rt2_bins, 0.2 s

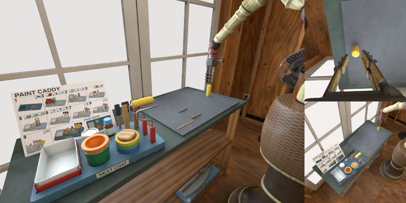R 645 -118 993, 1 0 -100, 0 100 0, 46. Base. Camera 46 945 1278, 74 -55 -38, -61 -79 -4

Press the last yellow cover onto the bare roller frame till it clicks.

0 127 129 114 128 128 128 165 128 128 128
